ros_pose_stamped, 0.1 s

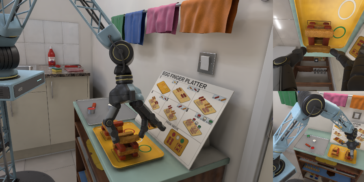R 693 -366 955, 12 -25 -96, 92 39 1, 72, tips 0 -49 176, 30 123 159, 0 47 178, -30 120 162. Camera 673 -961 1277, 6 96 -27, 100 -5 5
pose: {position: {x: 0.6929, y: -0.3657, z: 0.9546}, orientation: {x: 0.549, y: 0.824, z: -0.071, w: 0.120}}
gripper: {position: 0.0724}
thumb: {thumb_x: 0.0000, thumb_y: -0.0491, thumb_z: 0.1758}
index: {index_x: 0.0303, index_y: 0.1225, index_z: 0.1590}
middle: {middle_x: 0.0000, middle_y: 0.0466, middle_z: 0.1782}
ring: {ring_x: -0.0303, ring_y: 0.1196, ring_z: 0.1616}

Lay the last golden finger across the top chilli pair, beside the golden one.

pose: {position: {x: 0.6921, y: -0.3653, z: 0.9464}, orientation: {x: 0.549, y: 0.824, z: -0.071, w: 0.121}}
gripper: {position: 0.0696}
thumb: {thumb_x: 0.0000, thumb_y: -0.0474, thumb_z: 0.1753}
index: {index_x: 0.0303, index_y: 0.1225, index_z: 0.1591}
middle: {middle_x: 0.0000, middle_y: 0.0456, middle_z: 0.1782}
ring: {ring_x: -0.0303, ring_y: 0.1235, ring_z: 0.1576}
